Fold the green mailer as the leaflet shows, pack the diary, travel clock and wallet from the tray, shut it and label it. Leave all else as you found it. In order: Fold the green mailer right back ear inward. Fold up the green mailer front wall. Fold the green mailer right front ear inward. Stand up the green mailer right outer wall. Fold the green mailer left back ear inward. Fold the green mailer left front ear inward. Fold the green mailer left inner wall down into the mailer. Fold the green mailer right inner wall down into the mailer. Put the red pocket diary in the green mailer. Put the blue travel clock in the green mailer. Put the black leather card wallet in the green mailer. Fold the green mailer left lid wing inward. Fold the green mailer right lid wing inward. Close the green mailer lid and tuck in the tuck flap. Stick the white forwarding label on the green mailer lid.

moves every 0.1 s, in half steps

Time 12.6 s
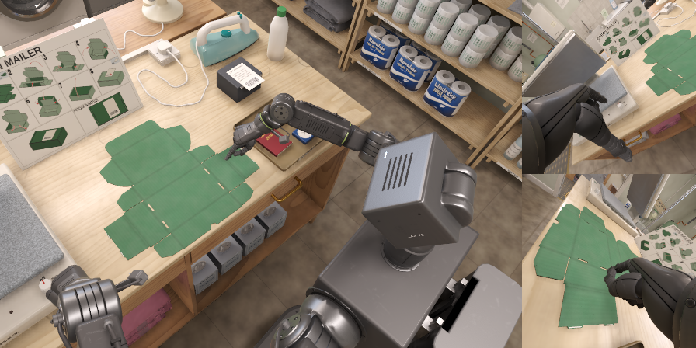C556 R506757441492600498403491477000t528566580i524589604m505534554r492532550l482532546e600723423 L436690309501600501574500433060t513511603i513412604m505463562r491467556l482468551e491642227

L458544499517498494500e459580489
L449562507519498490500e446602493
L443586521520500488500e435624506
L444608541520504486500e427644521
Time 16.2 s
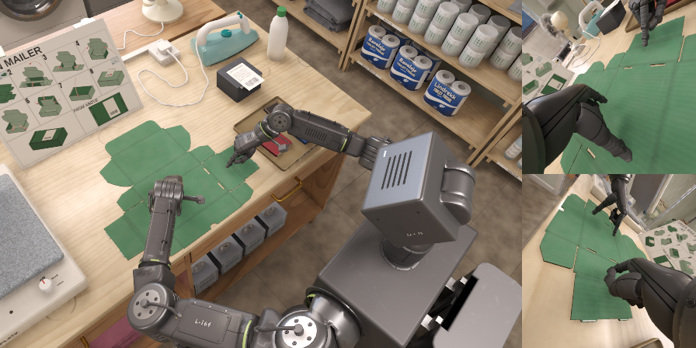C556 R507768441492600498403491477000t528566580i524589604m505534554r492532550l482532546e601726421 L461766404500600499512499401060t513511603i513412604m505463562r491467556l482468551e465711307

R502534496 L502534496
R502520496500500500500 L502520498
Ri500503498 L502510498
R500510498i501502498
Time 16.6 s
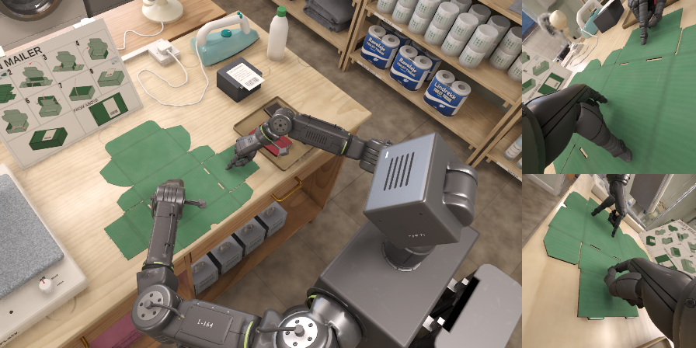C556 R507771441490599497403490477000t528566579i523591603m505534554r492532550l482532546e601728419 L461769404499600500512500401060t512511603i512412604m505463562r491467556l482468551e467713307

Ri501502498
Ri501502498 Li501498499
Ri501502497
hold
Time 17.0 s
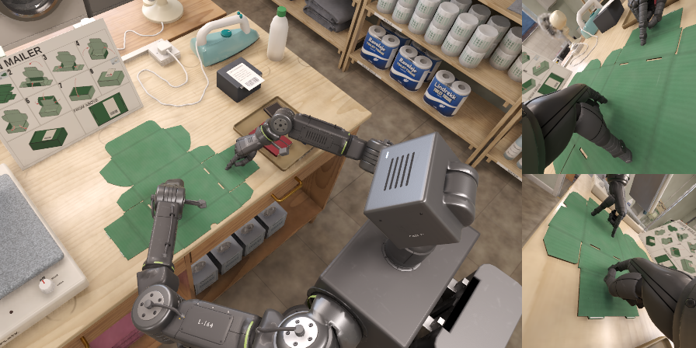C556 R507771441490599497403490477000t528566579i524593602m505534554r492532550l482532546e601728419 L461769404499600500512500401060t512511603i512413604m505463562r491467556l482468551e467713307

Ri501502496 L498504498i501497499
R506506489i501501497 L506506489
R518504472i501504497 L518506472t501498501i501496499
R530502455i501500500 L530506457
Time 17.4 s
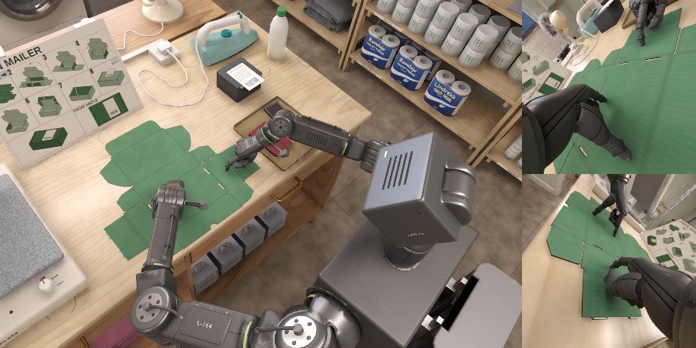C556 R508772439491600497403490477000t528566579i524597597m505534554r492532550l482532546e602728419 L462769402499600500512500401060t511509603i513410603m505463562r491467556l482468551e466713306

R537500446i501497502 L539504445
R540498441 L542506441t503501500
R542498441i501495503 L542506439t504501500
R542500443i500495503 L540506441500502498500i500501501e491504448
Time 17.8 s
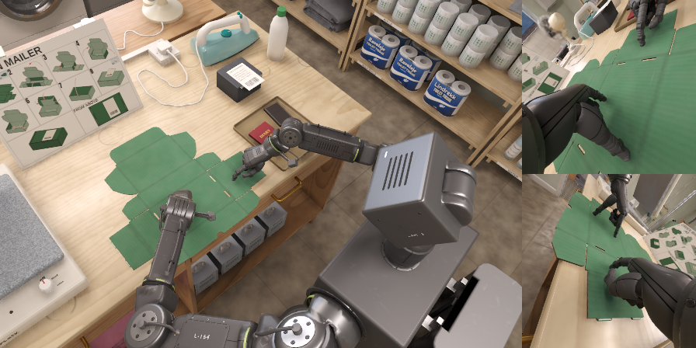C556 R514771430491600498403491477000t528566579i525596599m505534554r492532550l482532546e610729418 L468769394499600500512500401060t510509603i513408603m505463562r491467556l482468551e465715298

R542500443i500495503 L542506441t505502500i500502501
R542502443i500494503 L542506441
R542502441 L542506441t505502500i499502501
R537502450i501492503 L535506448
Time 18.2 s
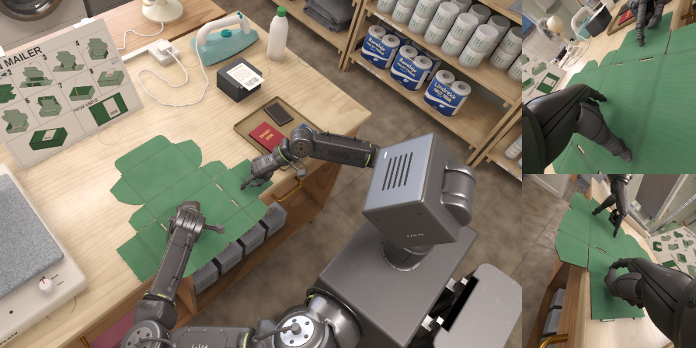C556 R520771422491600498403490477000t528566579i524595600m505534554r492532550l482532546e618729416 L475769386500600500511500401061t513511603i513409603m505463562r491467556l482468551e464715290

R524502467 Lt504501500i500503501
Ri501493503
Ri500492503 Li500503501
hold
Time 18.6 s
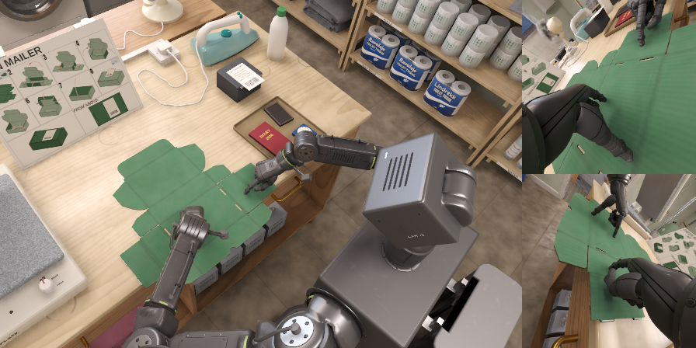C556 R522771419490600498403490477000t528566579i524594601m505534554r492532550l482532546e621729415 L476769383500600500511500401062t514511603i513410603m505463562r491467556l482468551e464716287

Ri501494503 Lt502500500
R505504495 L503504494i500503501
R507504491500500498500i500493503 L505504493i500504501
R512504487500502498500 L507506489500500500500t502500500
R516504484i500491503 L510506487500502500500
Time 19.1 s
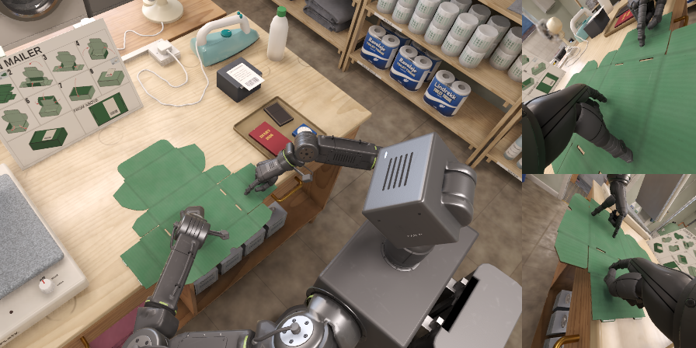C556 R523771419490599497403490477000t528566579i524595601m505534554r492532550l482532546e622729415 L477769382500600500511500401062t513512603i513411603m505463562r491467556l482468551e464716286

R518504482i501492503 L512504485
R516504486502502496500i501491503 L509504489500502500500t503499501
R509504491
Ri501491503 Lt502498501
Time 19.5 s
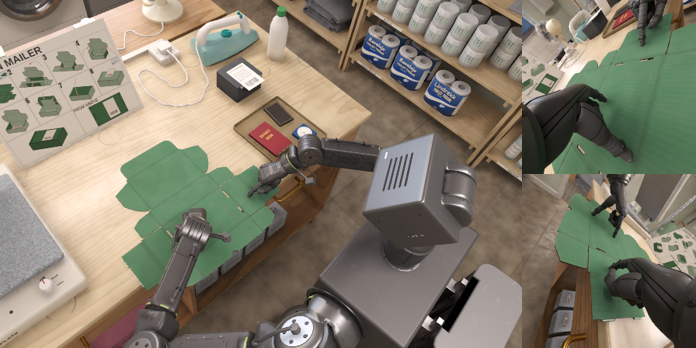C556 R525771417490599498403490479000t528566579i524595601m505534554r492532550l482532546e625728414 L478769381500600500509500400062t514512603i513411603m505463562r491467556l482468551e464716285

Ri501490503 Li499504501
Lt501498501
Li500505502
Ri501489503 Li500507502
Ri501488504 Li500508502
R504504499500498498500 Li501508502
R498486518497498508500i501488504 L501506496i501508502
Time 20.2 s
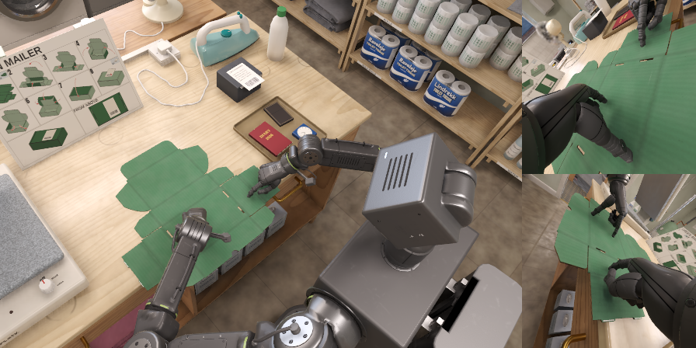C556 R525771417490599498403490479000t528566579i525594602m505534554r492532550l482532546e625728414 L478769381500600500509500400061t513511603i512413604m505463562r491467556l482468551e464716285

R488458549495496522500i501488504 Lt501497501i501509502
R476436578492496533500i500489503 L503506494502500502500i501510503
R468426595491498541500i499500500 L503504494505500505500i501511503
R463440598493500541500i499506498 L503504492513500512500t501497501i501511503
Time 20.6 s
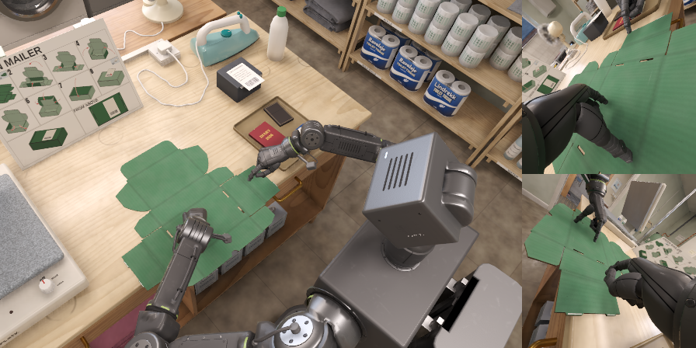C556 R521762428473596493406472478000t528566579i525583605m505534554r492532550l482532546e625726417 L479769381499600502509502400059t513511603i513416605m505463562r491467556l482468551e464716284

R459462598493502537500i499508498 L505502491520500519500
R456486593494506533500i499507498 L506500489527500526500
R450502590494508531500 L508500487532500530500i500503500
R445516584496508528500i500502499 L508500487536500531500i500501500
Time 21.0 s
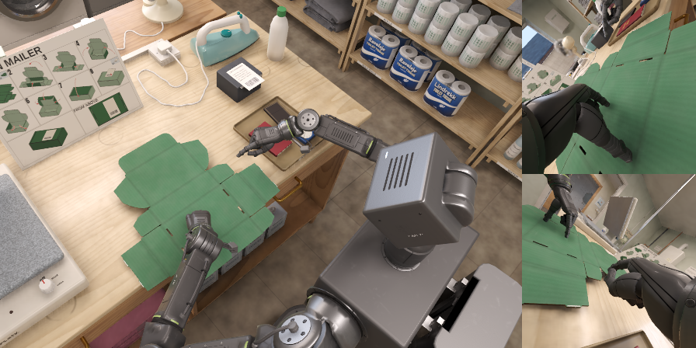C556 R513759443456589490413455482000t528566579i524591603m505534554r492532550l482532546e617729417 L479768380485598516508517402055t513511603i513422606m505463562r491467556l482468551e466719280

R440526575497508524500 L507502489534500531500t501496501i500500499
R427538553498506518500 L505502491529500524500i500499500
R410552523498502512500
R400552491 L498506498511500507500t502497501i501499500
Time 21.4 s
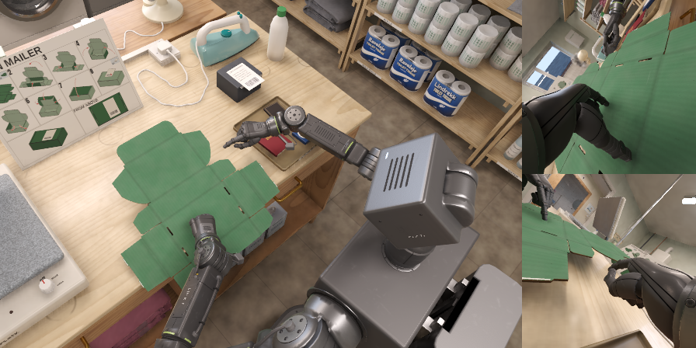C556 R501765451446584489418445485000t528566579i524592602m505534554r492532550l482532546e601733415 L480767380474592529505531405055t512510603i513420606m505463562r491467556l482468551e470724273

R400542465502496502500 L498506500
R404526447 Li501498499
R409516438502494498500
R425506442 L498508500495500495500
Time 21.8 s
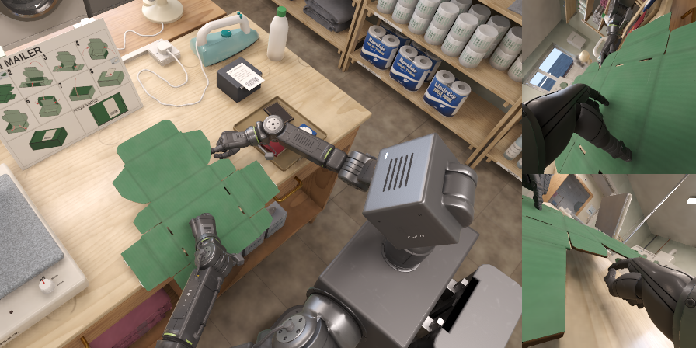C556 R486770444447584488418445483000t528566579i524592602m505534554r492532550l482532546e587734412 L480767380473592530505532405056t512510603i513420605m505463562r491467556l482468551e471725273

R443498456500494498500 L496510503487500488500
R465490471500496500500 L493514505477500479500
R482486486500496500500 L491516507469500472500i500501500e470462543
R489482491500496500500 L491520509464500467500t502498500i501502501e469458550
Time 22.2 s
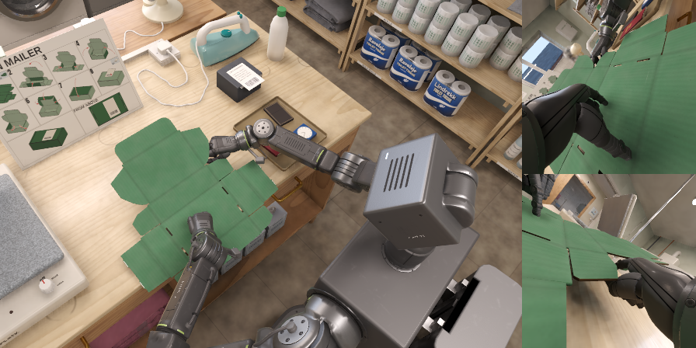C556 R480769439447584487418445481000t528566579i524591602m505534554r492532550l482532546e581733410 L479767380483597519507520402055t513509604i511418605m505463562r491467556l482468551e468721276

R493480493500494500500 L491524509462500467500e473460555
R502474484500490500500i500502499 L493524507465500471500t502498500i503504502
R516466472500484498500 L496522503475500479500
R530456457503478494500i501503499 L500520502484500486500i504504501
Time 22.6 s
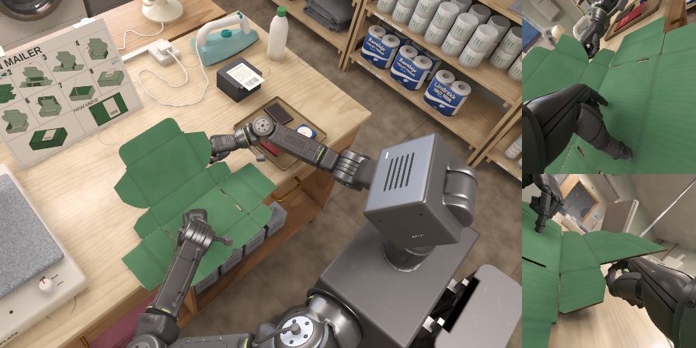C556 R481765437448584484420446476000t528566579i523591603m505534554r492532550l482532546e582732411 L478768381498600504509504401056t513510603i511419606m505463562r491467556l482468551e464715283

R543452447504474488500e553492527 Lt501496501
R554458438506470487500i502503499 L502518498i504503501
R561470435506466485500i502502499 Lt501497500
R561494435508464485500i502502499 Li505503501
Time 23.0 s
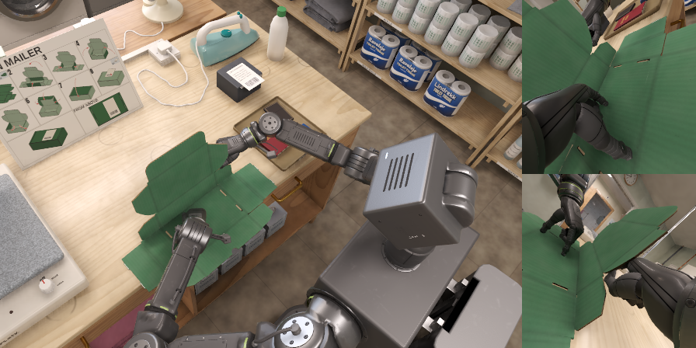C556 R489759427457588479421452462000t527566580i524593602m505534554r492532550l482532546e590732415 L478769381500600502510502400055t514509603i512419606m505463562r491467556l482468551e463715284

R559520437508466485500
R545530451508474487500i500499500 Lt502497500
R528524469t501499501
R504512501500500498500i499498501 Lt501497500i505504501
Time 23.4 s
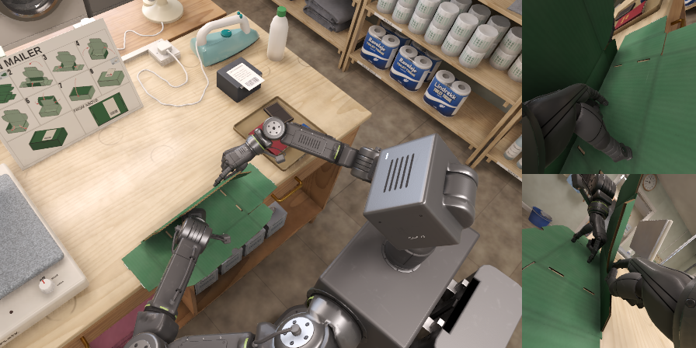C556 R496762420465591478424459450000t527567578i524594601m505534554r492532550l482532546e595732416 L478769381500600502510502401056t514509602i512418605m505463562r491467556l482468551e463715284

R484502528496514503500t501498502 L504518499496502499500t500497501
R479506552495526507500 Li505505502l500500499
R485510567495534509500t501497503
R505526573497536510500 Lt499497500i504506502
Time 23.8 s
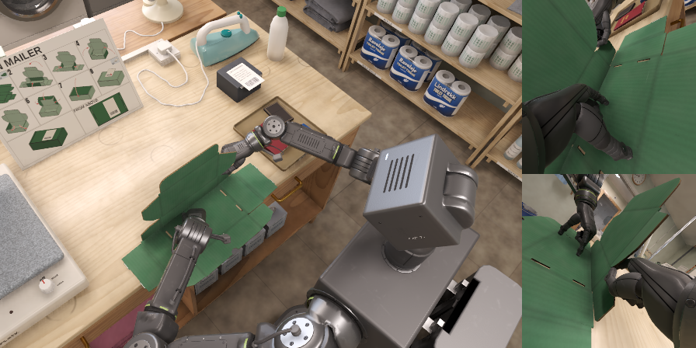C556 R493763427460589480420455461000t528566578i524592602m505534554r492532550l482532546e594732415 L478769381500600502510502400056t514509603i514418606m505463562r491467556l482468550e463715285

R523536576497534510500 Li504506501
R541538572499530506500t500497504
R554534567500524500500t500499501 Lt500497500i503505501
R565524561503520492500i501498500
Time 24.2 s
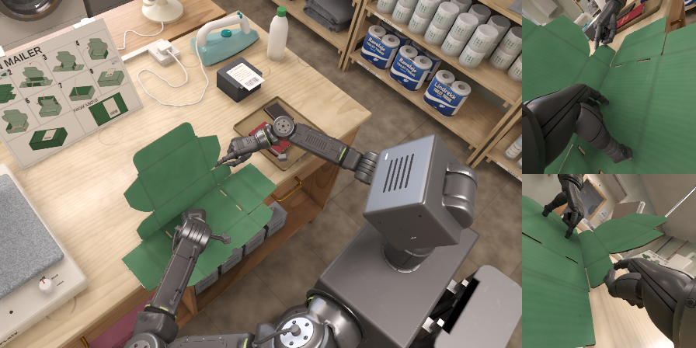C556 R499768438455588485416452475000t528565579i523595601m505534554r492532550l482532546e598734413 L478769381500600502510503400056t514510602i514418606m505463562r491467556l482468550e464715284

R574514554506514487500t499500500i502497501 Lt500497501
R563506542506510485500
R541500525t500501500 Li503506501
hold
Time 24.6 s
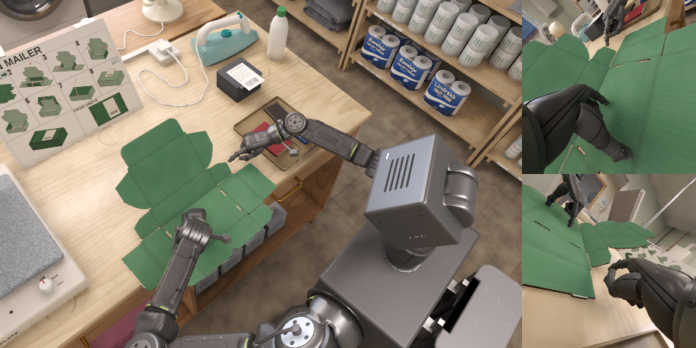C556 R508769444460591490412459478000t528565580i525592602m505534554r492532550l482532546e606732415 L478769381499600502509502400056t514510602i513419606m505463562r491467556l482468550e463715284

hold
Lt501497500
hold
Li503506502
hold
R500502502 Lt501497501
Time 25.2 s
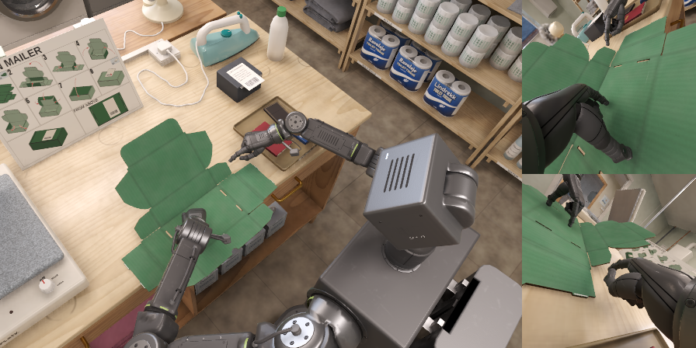C556 R509769444461591490411459478000t528566580i525592602m505534554r492532550l482532546e607732415 L478769381500600503509503400056t514509602i513419606m505463562r491467556l482468550e463715284

Li503506501
Li503505501
hold
Lt502497500i503504501
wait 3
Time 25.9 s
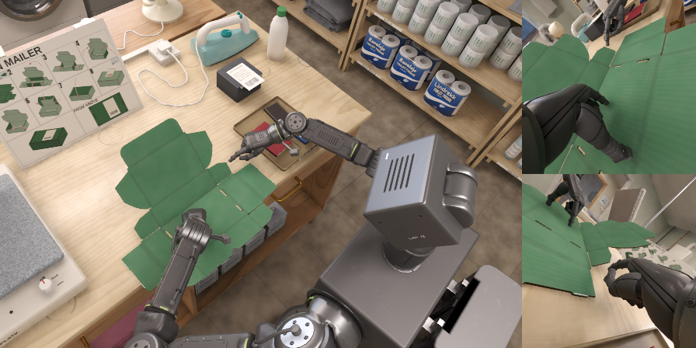C556 R509769445461591490411459478000t528566580i525592602m505534554r492532550l482532546e606732415 L478769381500600502509502400055t514509602i513418606m505463562r491467556l482468550e463715284

Li502504501
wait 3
Li502503501
Li503503501
hold
R491504493500498502500
R475510477497496506500e485506494 Li503502501
R467508459497494508500
R474496448497494508500 Li503502500
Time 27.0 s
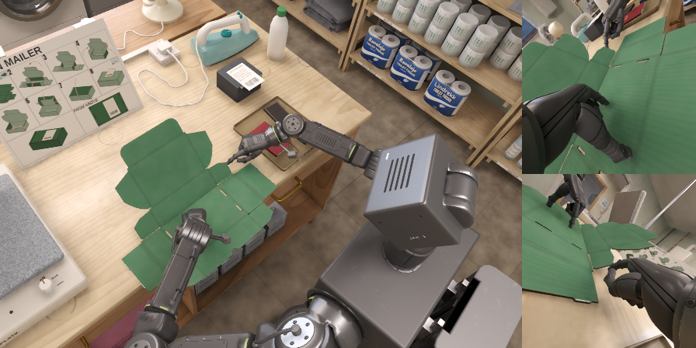C556 R506770442459590489413457477000t528566580i524592602m505534554r492532550l482532546e605733415 L478769381500600502509502400055t514509602i513418606m505463562r491467556l482468550e463715284

R489478444500496502500i500501500 Li503501500
R499466433501496494500i502503499 Li503500500
R493462429504500486500 Li503499500
R483460431504504482500i502502499
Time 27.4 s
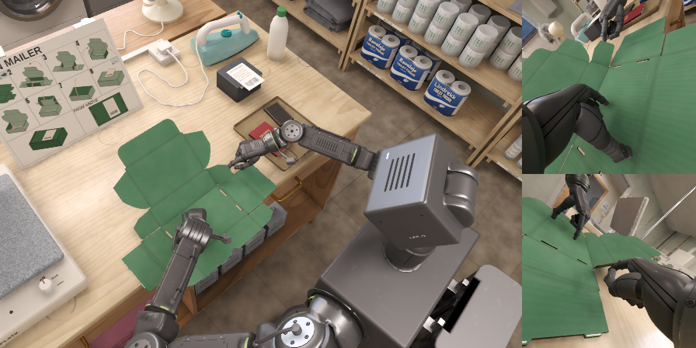C556 R504766432460591488412458476000t528566580i523591603m505534554r492532550l482532546e608733415 L478769381500600502509502400055t515508602i513418606m505463562r491467556l482468550e463715285

R468470435504510482500i502503499 Li503500500
R451480441505512480500
R438496452505514480500i502503498
R430512467505516480500i501503498 Li503501501
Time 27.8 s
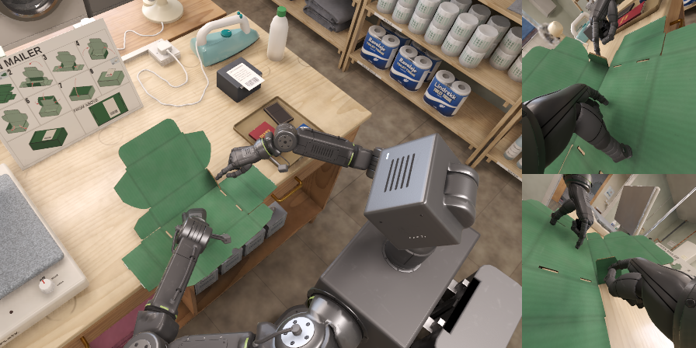C556 R498762423469595493407468480000t528566580i525592602m505534554r492532550l482532546e604732416 L478769381500600502509502400055t515508602i513418605m505463562r491467556l482468550e463715285

R436522482504514482500 Li503502501
R457518492
hold
Li503503501
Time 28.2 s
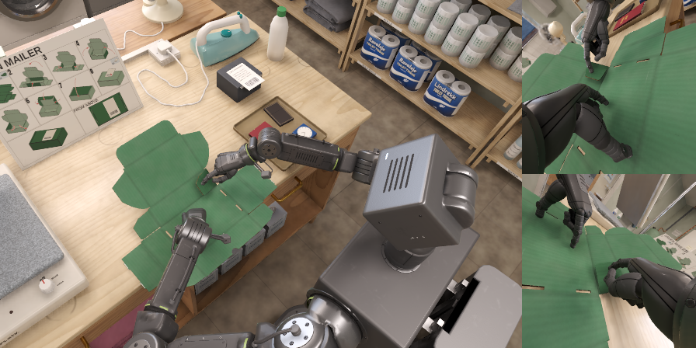C556 R490765420476597496404476485000t528566580i525594601m505534554r492532550l482532546e595733415 L478769381500600502509502400054t515508602i513418605m505463562r491467556l482468550e463715285

hold
Ri499501500
Ri499500500
hold
R509490505499498504500i499499501
R528466516497492510500
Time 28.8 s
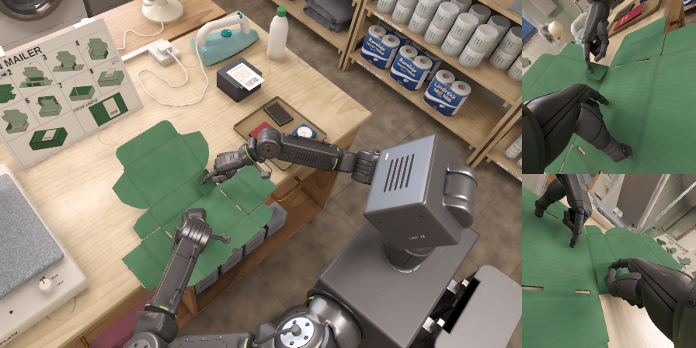C556 R490765421476597496404476485000t528566580i525595601m505534554r492532550l482532546e595733415 L478769381500600502509502400054t515508602i513418606m505463562r491467556l482468550e463715285

R550448531496488514500i499499501
R567440547496488514500i499498501
R582444551499492506500 Li502504501
R597448545501496492500i500499500
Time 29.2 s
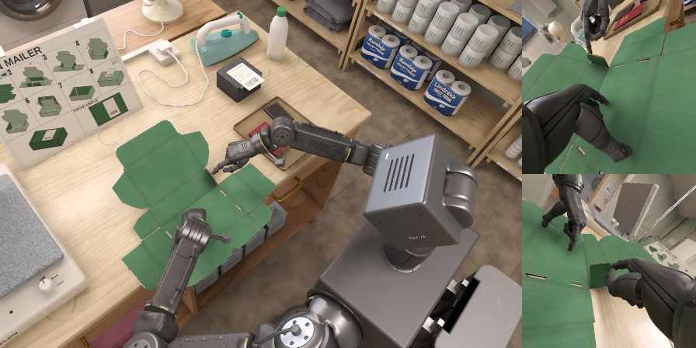C556 R499757426470595493407469480000t528566580i524593602m505534554r492532550l482532546e605729418 L478769381500600502509502400054t515508602i513418606m505463562r491467556l482468550e463715285

R593458530504500486500
R566472517502500486500
hold
hold
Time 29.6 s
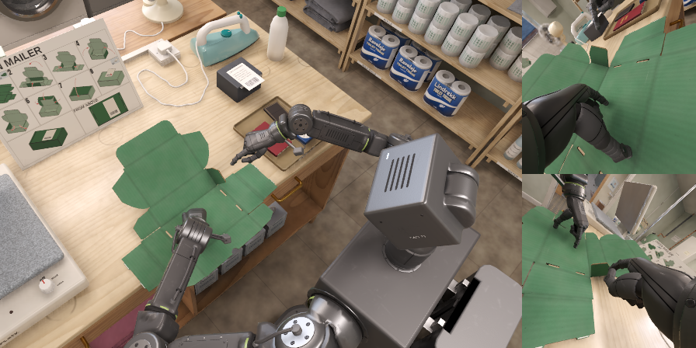C556 R511751430476597495405475479000t528566580i524592602m505534554r492532550l482532546e614724422 L478769381499600502509502400055t514508602i513418606m505463562r491467556l482468550e463715285

hold
Li503504501
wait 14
Li504505501
hold
hold
hold
hold
Li503506502
hold
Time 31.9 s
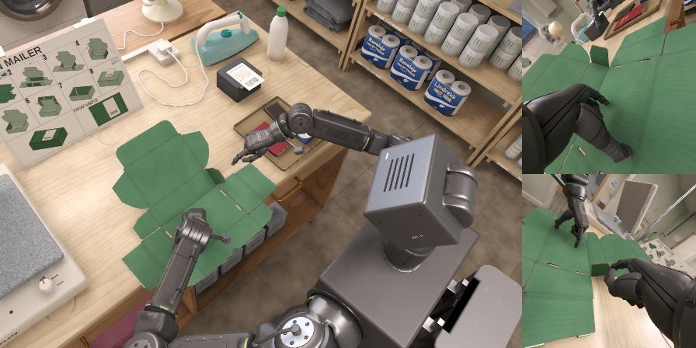C556 R511751430476597495405476479000t528566580i524592602m505534554r492532550l482532546e614723422 L478769381499600502509502400055t515508602i513419606m505463562r491467556l482468550e463715285

hold
R528510469496510503500 L504498499496502499500t500489504i502514502
R556518439493520509500 L504482499496506499500t499488504i501506501r500500499
R582526410488526513500 L504476502496518499500t498483503i500509501m500500498r500500498l500499498
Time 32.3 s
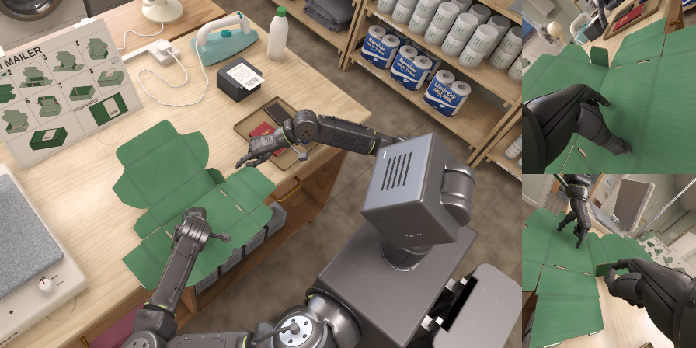C556 R516753426474596494405473486000t528566580i524592602m505534554r492532550l482532546e619724420 L478768381500600501508501400044t514501605i514424607m505463562r491467556l482468550e463715285

R592526395488528515500 L503476506498530500500t499479501i500513501m500500497r500500497l501500498
R588528384486528514500e616508428 L503482510498540500500t500474498i500521499l501500498
R578534381488528517500e601526404 L502492514500546500500t499510499i499491498m500500502r500500501l500500501
R558534397490524515500 L500498514500542500500
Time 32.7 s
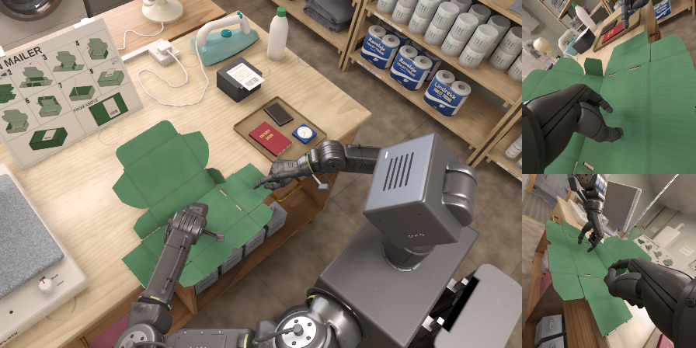C556 R529758408465593493406465503000t528566580i524592602m505534554r492532550l482532546e638725410 L479765383500600500487500401028t513488606i513432607m505464561r492467554l482467548e461711287

R535524430 L499500510500528500500
R517512466498508504500 Ll500500501
hold
hold
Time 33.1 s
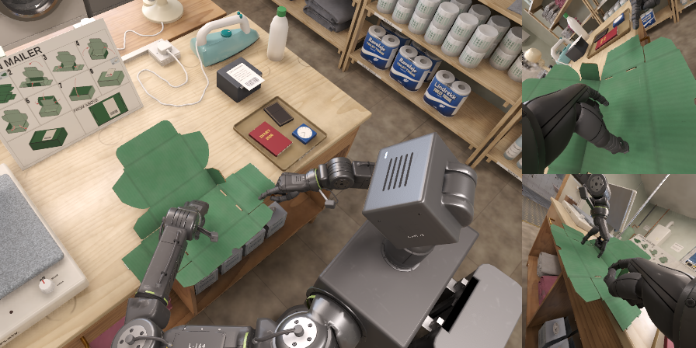C556 R532760402462592493408462508000t528566580i524592602m505534554r492532550l482532546e644728401 L478765384500600500478500403047t512502605i513420605m505463563r492467555l482467550e461709289

hold
R510510467499508504500 L502498502500512500500
R520522436497516510500 L503498508500524500500
R533536403494524513500 L504498513500536500500
